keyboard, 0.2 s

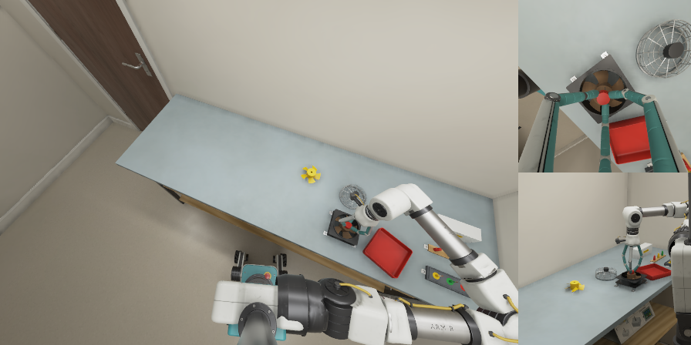R 384 855 176, 0 100 0, 100 0 1, 20, tips 0 -19 198, 12 8 199, -13 9 198. Base. Camera 935, -1 89 45, 100 1 0

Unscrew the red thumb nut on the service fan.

> q23 x3
